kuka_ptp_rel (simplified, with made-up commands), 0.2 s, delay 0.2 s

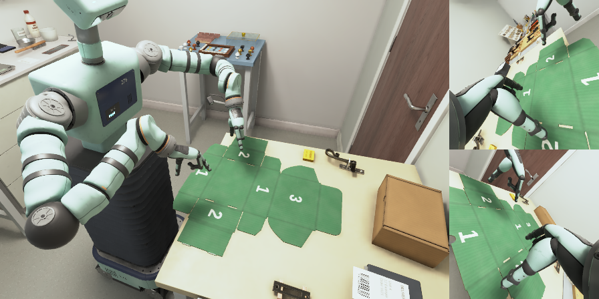R joints 60 59 -51 140 71 -97 93, 414 -102 114, 12 5 -99, 90 41 13, 61, tips 13 -10 103, 13 89 104, 5 37 63. L joints 61 57 -47 116 86 -69 35, 489 92 112, 8 -9 -99, -61 78 -12, 61, tips 13 11 103, 13 -89 104, 5 -37 63. Torso joints 240. Base. Camera 700 -616 677, -26 73 -63, 94 35 1

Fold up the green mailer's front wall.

R: PTP_REL {A1 -0.38, A2 -5.97, A3 -4.01, A4 -0.10, A5 -3.64, A6 -4.42, A7 4.99}
R: GRIP(34.4)
R: SET_thumb({thumb_x 0.1, thumb_y 8.5, thumb_z -9.2})
R: SET_index({index_x 0.0, index_y -8.9, index_z -9.2})
L: PTP_REL {A1 3.77, A2 -9.28, A3 -1.80, A4 -14.64, A5 8.02, A6 -3.06, A7 -16.00}
L: GRIP(60.9)
